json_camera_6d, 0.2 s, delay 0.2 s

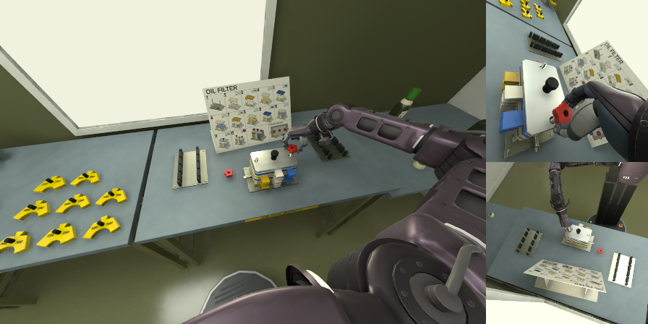R 188 -52 614, 0 64 77, -83 -42 36, 32, tips 13 16 104, 20 62 105, 5 61 105, -9 36 47, -18 35 43. Base. Head -20 50. Camera 601, 0 -64 -77
{"arm": {"position": [0.188, -0.052, 0.614], "rotation": [-0.553, 0.640, -0.534, -0.833, -0.423, 0.356], "gripper": 0.032, "thumb": [0.013, 0.016, 0.104], "index": [0.020, 0.062, 0.105], "middle": [0.005, 0.061, 0.105], "ring": [-0.009, 0.036, 0.047], "little": [-0.018, 0.035, 0.043]}, "base": [0.000, 0.000, 0.000], "head": [-0.351, 0.873]}

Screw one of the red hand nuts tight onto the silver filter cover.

{"arm": {"position": [0.189, -0.045, 0.622], "rotation": [-0.553, 0.640, -0.533, -0.833, -0.423, 0.356], "gripper": 0.017, "thumb": [0.015, 0.047, 0.093], "index": [0.018, 0.045, 0.100], "middle": [0.005, 0.047, 0.100], "ring": [-0.009, 0.036, 0.046], "little": [-0.018, 0.035, 0.043]}, "base": [0.000, 0.000, 0.000], "head": [-0.350, 0.873]}
